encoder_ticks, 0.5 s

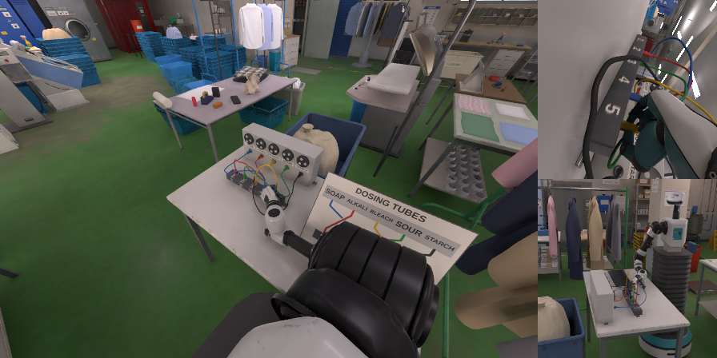R joints -13 27 85 -60 -41 26, 395 -526 868, 10 -92 -37, 99 8 7, 0, tips 15 37 105, 18 58 108, 6 46 62, -10 43 56, -22 42 51. Torso joints 408. Base. Head -49 44. Camera 47 -65 1515, 47 -54 -70, -75 -66 0
1902,2353,3018,1366,1577,2348,0,15,37,105,18,58,108,6,46,62,-10,43,56,-22,42,51,408,0,0,2048,1495,2545

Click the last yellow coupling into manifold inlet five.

1894,2352,3009,1354,1582,2364,0,20,58,91,23,36,93,6,46,62,-10,44,55,-21,42,51,408,0,0,2048,1494,2546
